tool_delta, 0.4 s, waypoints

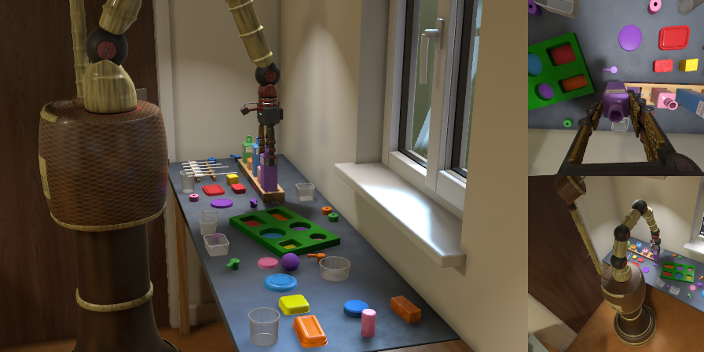R 13 685 2250, 1 100 -1, -31 1 95, 47. Camera 1633, 0 32 95, 100 0 0

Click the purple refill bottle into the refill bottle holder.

R471559511498499508490
